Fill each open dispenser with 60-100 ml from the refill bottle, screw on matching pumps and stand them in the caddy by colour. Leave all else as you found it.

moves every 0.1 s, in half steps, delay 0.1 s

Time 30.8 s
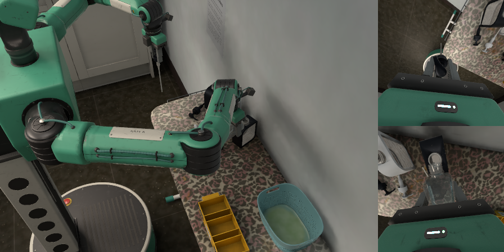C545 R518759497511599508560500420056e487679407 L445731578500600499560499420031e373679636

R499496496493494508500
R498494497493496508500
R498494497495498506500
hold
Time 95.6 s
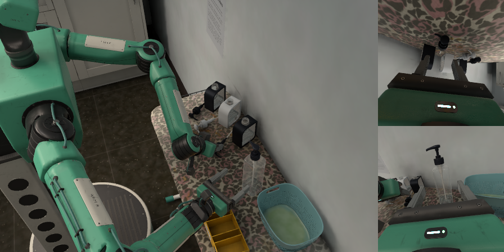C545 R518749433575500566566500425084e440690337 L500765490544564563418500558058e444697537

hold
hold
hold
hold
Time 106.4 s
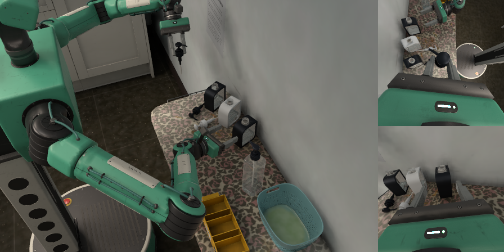C545 R516760494576521561562500422076e474707378 L470712558513577437402500480031e383700630

hold
hold
hold
hold
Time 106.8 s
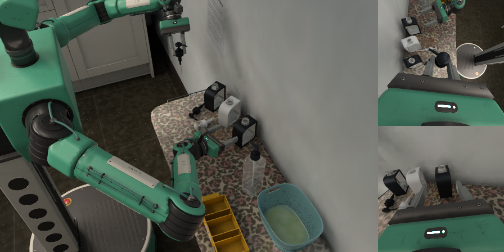C545 R516760494576521561562500422076e474707378 L470712559513577437402500480031e383700630

hold
hold
hold
hold
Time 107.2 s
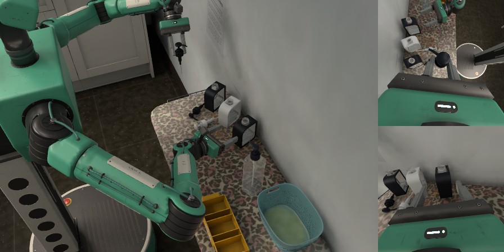C545 R516760494576521561562500422076e474707378 L470712559513577437402500480031e383700630

hold
hold
hold
hold
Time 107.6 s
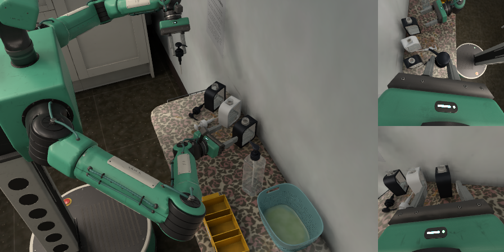C545 R516760494576521561562500422076e474707378 L470712559513577437402500480031e383700630

hold
hold
hold
hold
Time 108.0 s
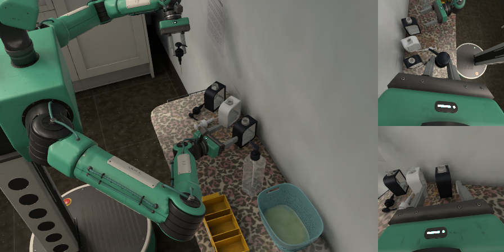C545 R516760494576521561562500422076e474707378 L470712559513577437402500480031e383700630

hold
hold
hold
hold
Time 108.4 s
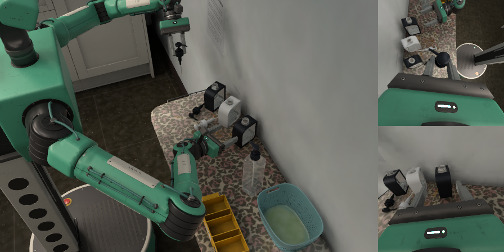C545 R516760494576521561562500422076e474707378 L470712559513577437402500480031e383700630

hold
hold
hold
hold
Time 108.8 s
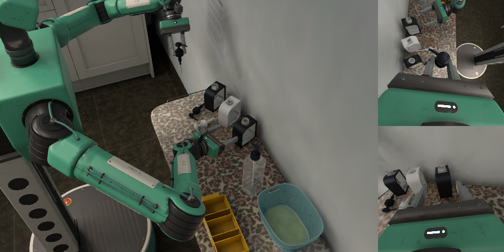C545 R516760494576521561562500422076e474707378 L470712559513577437402500480031e383700630

hold
hold
hold
hold
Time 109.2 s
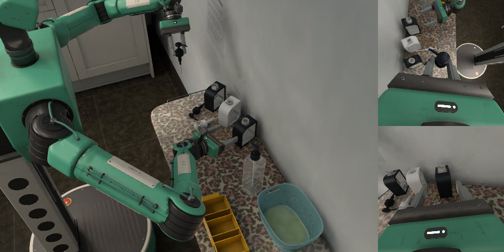C545 R516760494576521561562500422076e474707378 L470712559513577437402500480031e383700630

hold
hold
hold
hold
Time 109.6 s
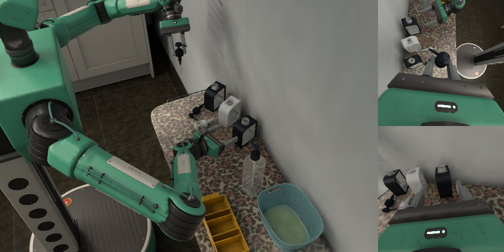C545 R516760494576521561562500422076e474707378 L470712559513577437402500480031e383700630

hold
hold
hold
hold
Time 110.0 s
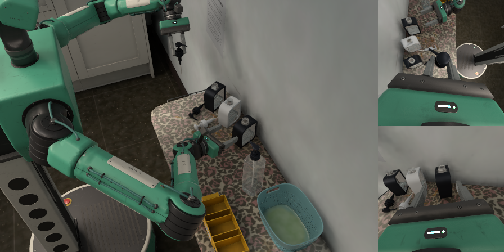C545 R516760494576521561562500422076e474707378 L470712559513577437402500480031e383700630

hold
hold
hold
hold
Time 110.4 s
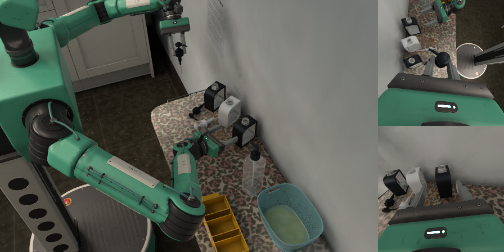C545 R516760494576521561562500422076e474707378 L470712559513577437402500480031e383700630

hold
hold
hold
hold
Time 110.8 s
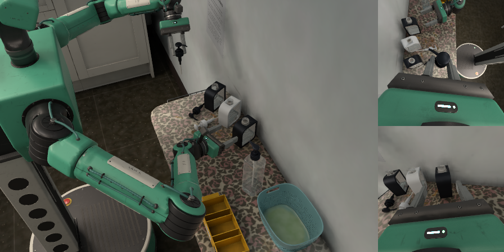C545 R516760494576521561562500422076e474707378 L470712559513577437402500480031e383700630

hold
hold
hold
hold
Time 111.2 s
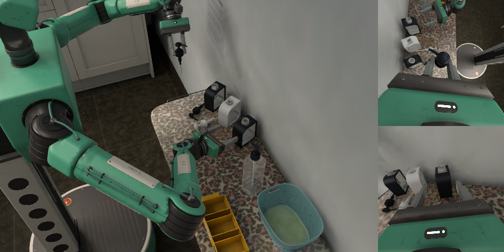C545 R516760494576521561562500422076e474707378 L470712559513577437402500480031e383700630

hold
hold
hold
hold
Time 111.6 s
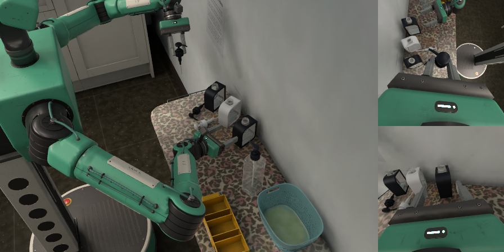C545 R516760494576521561562500422076e474707378 L470712559513577437402500480031e383700630

hold
hold
hold
hold
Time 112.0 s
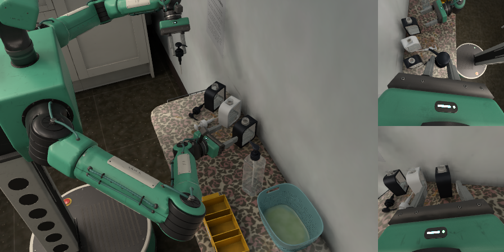C545 R516760494576521561562500422076e474707378 L470712559513577437402500480031e383700630

hold
hold
hold
hold
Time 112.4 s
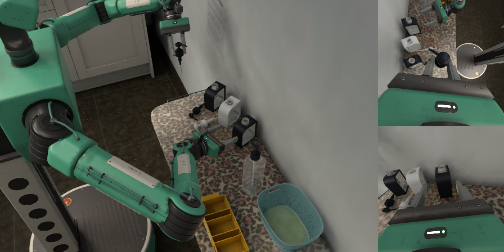C545 R516760494576521561562500422076e474707378 L470712559513577437402500480031e383700630

hold
hold
hold
hold
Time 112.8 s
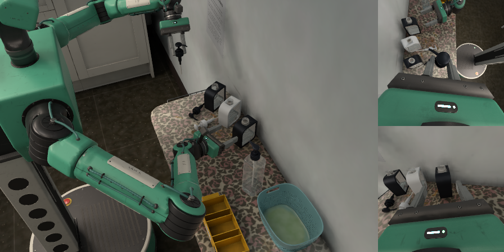C545 R516760494576521561562500422076e474707378 L470712559513577437402500480031e383700630

hold
hold
R509506506
R525514514
